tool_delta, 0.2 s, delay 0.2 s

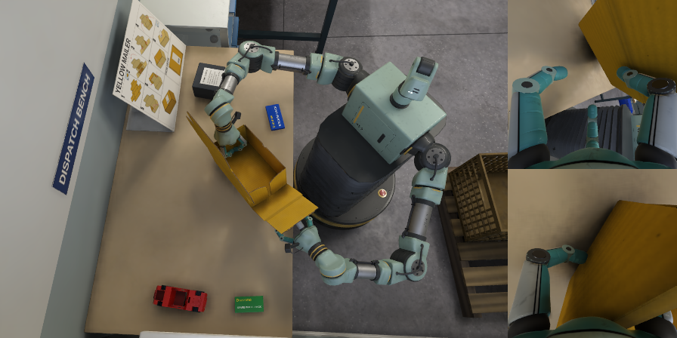R -68 1265 545, 15 96 -22, 53 -27 -80, 6, tips 0 -16 131, 11 5 129, -1 5 130. L 128 1196 278, -54 31 78, -18 -95 26, 83, tips 0 49 146, 43 -25 146, -44 -25 146. Base. Camera 1278, 1 94 35, 100 -1 0

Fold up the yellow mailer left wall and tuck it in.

R500499514530500500494t500512493i488495491m512488488 L500534536498500500501t500502500i500500500m500500500 B500500500
